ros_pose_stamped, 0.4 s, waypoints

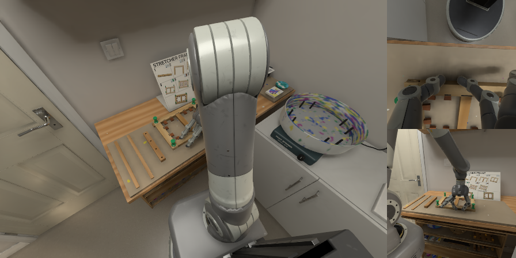R 467 -99 42, 0 0 -100, -27 96 0, 27, tips 0 -26 176, 30 125 157, 0 24 178, -30 125 157. Camera 11 130 691, 59 -22 -78, -35 -94 0
pose: {position: {x: 0.4673, y: -0.0988, z: 0.0422}, orientation: {x: -0.138, y: 0.990, z: 0.001, w: 0.000}}
gripper: {position: 0.0270}
thumb: {thumb_x: 0.0000, thumb_y: -0.0265, thumb_z: 0.1758}
index: {index_x: 0.0303, index_y: 0.1248, index_z: 0.1569}
middle: {middle_x: 0.0000, middle_y: 0.0238, middle_z: 0.1779}
ring: {ring_x: -0.0303, ring_y: 0.1246, ring_z: 0.1569}

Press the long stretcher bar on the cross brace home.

pose: {position: {x: 0.4691, y: -0.1023, z: 0.0429}, orientation: {x: -0.139, y: 0.990, z: 0.001, w: 0.001}}
gripper: {position: 0.0268}
thumb: {thumb_x: 0.0000, thumb_y: -0.0273, thumb_z: 0.1762}
index: {index_x: 0.0303, index_y: 0.1248, index_z: 0.1572}
middle: {middle_x: 0.0000, middle_y: 0.0232, middle_z: 0.1778}
ring: {ring_x: -0.0303, ring_y: 0.1246, ring_z: 0.1570}
